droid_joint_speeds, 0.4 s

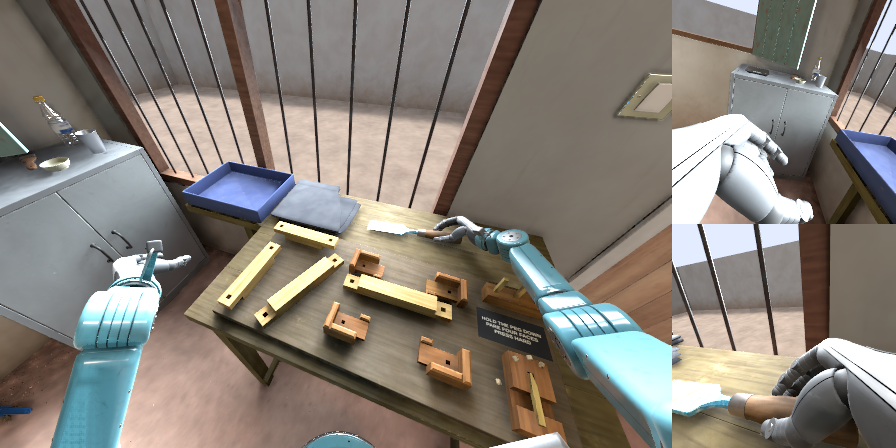R joints 38 36 -9 43 95 -38 -13, 631 -438 30, 39 65 -66, 89 -45 8, 25, tips 12 22 124, 21 60 123, 4 64 126. L joints 9 17 -8 133 -21 -83 103, 507 300 189, 79 -22 -58, -26 -96 0, 31, tips 15 -15 125, 15 -79 126, 7 -43 74. Torso joints 316. Base. Head -9 43. Camera 147 -13 577, 72 -11 -68, -15 -99 0

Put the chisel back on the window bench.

[0.01, 0.06, -0.19, 0.13, -0.28, 0.09, 0.31, 0.89, 0.000, 0.000, 0.000, 0.000, 0.000, 0.000, 0.000, 0.000, 0.000, 0.00, 0.00, 0.00, 0.00, 0.00, 0.00, 0.00, 0.67, 0.000, 0.000, 0.000, 0.000, 0.000, 0.000, 0.000, 0.000, 0.000, 0.000, 0.000, 0.000, 0.000, 0.00, 0.00]
